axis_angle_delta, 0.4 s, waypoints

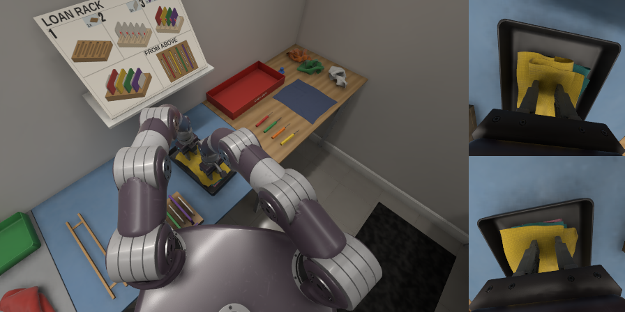R 449 139 831, 1 1 -100, -80 60 0, 33. L 543 259 834, 0 0 -100, 80 -61 0, 33. Base. Head 5 57. Camera 13 8 1678, 54 4 -84, 8 -100 0

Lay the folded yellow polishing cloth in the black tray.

right position: 0.0 0.1 -0.2; rotation: -0.75 0.66 -0.07 0.5; gripper: 3.2
left position: 0.0 0.0 -0.2; rotation: 0.88 -0.48 -0.02 0.7
base: 0.0 0.0 0.0
head: 0.1 0.0
